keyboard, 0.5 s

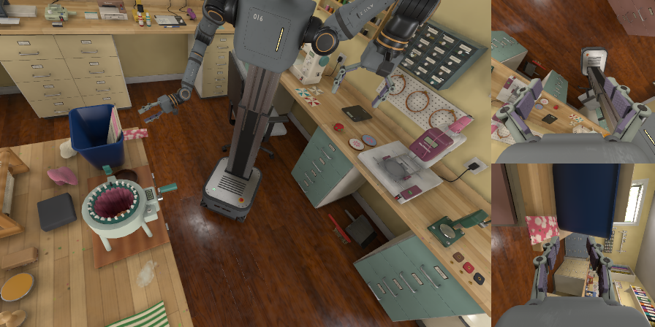R -369 798 883, -74 26 -62, -27 -96 -8, 50. L 368 313 534, 0 100 0, -94 0 33, 106. Camera 1756, 14 77 62, 98 -18 0

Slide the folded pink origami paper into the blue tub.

R> d19 f4 i2 q3 j3 x1
